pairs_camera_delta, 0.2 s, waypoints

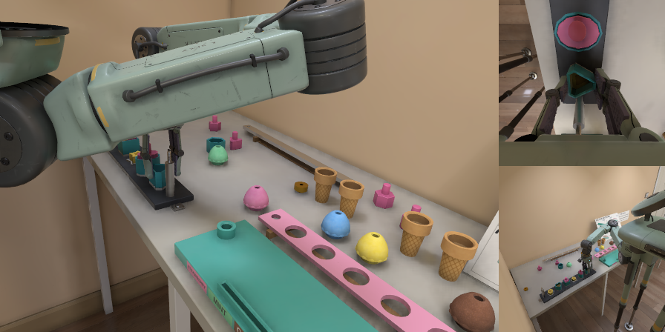R -188 3 741, -7 91 40, 81 -18 55, 43. Base. Camera 370, 6 -91 -41

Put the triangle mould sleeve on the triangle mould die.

position x=+0 y=+0 z=+0 rotation rx=+0.0 ry=+0.4 rz=+0.2 grip=+11 | base forward=+0 left=+0 turn_left=+0.0
